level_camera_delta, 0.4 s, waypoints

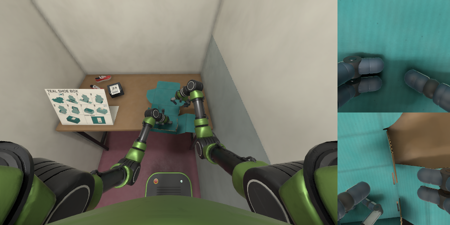R 89 709 529, 2 100 9, 98 0 -19, 51, tips 0 -35 133, 12 33 134, -12 33 134. L -41 852 441, -1 97 22, 100 3 -6, 23, tips 0 20 129, 12 -19 131, -12 -20 131. Base. Head 0 57. Camera 857, 0 84 54, 100 0 0

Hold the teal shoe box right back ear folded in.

R495561516501495500488t500506497i500494497m500494497 L500511499500500500502t500500501i500500500m500499504 B500500500
